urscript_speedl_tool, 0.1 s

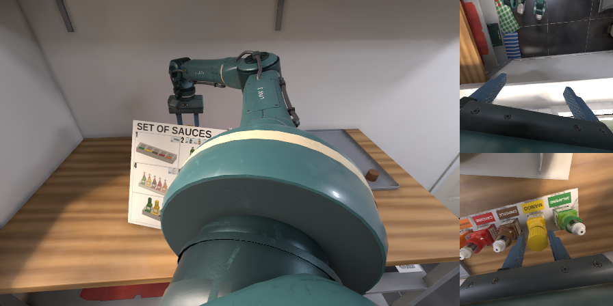R -146 381 665, -1 100 1, -100 -1 -6, 44. L -463 145 -165, 0 100 0, -25 0 -97, 110. Base. Head -76 36. Camera 1399, 0 59 81, 100 0 0

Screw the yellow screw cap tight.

speedl(in_tool([-0.005, 0.000, -0.003, 0.02, 0.06, -1.42]), a=5) # right
rq_move(154) # right
speedl(in_tool([0.000, 0.000, 0.000, 0.00, 0.00, 0.00]), a=5) # left
rq_move(0) # left
set_base([0.000, 0.000, 0.00])
set_head([0.00, 0.00])
